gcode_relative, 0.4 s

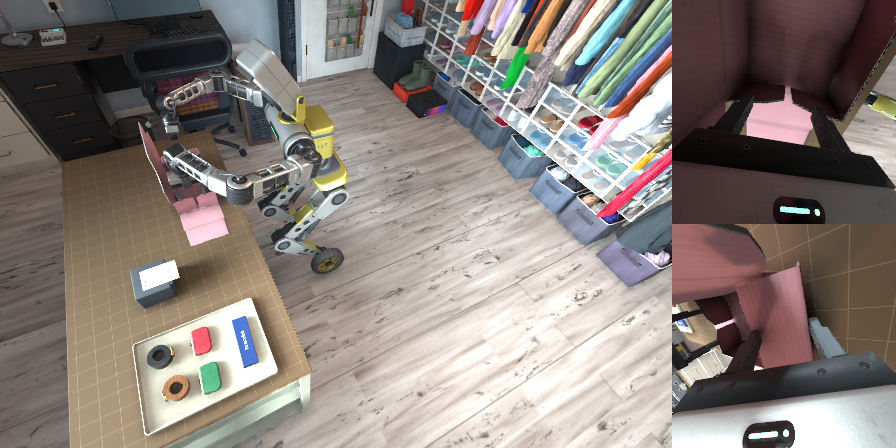R 505 -178 92, 11 54 -83, 5 -84 -54, 67. L 490 80 90, 1 0 -100, -100 -2 -1, 80. Base. Camera 389 1099 1104, -29 -53 -80, -91 41 6

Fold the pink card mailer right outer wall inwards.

T1 G91 G1 X3.3 Y32.1 Z-10.9 A-11.6 B-7.7 C-2.9 S67.1
T2 G91 G1 X0.0 Y0.0 Z0.0 A0.0 B0.0 C0.0 S81.0
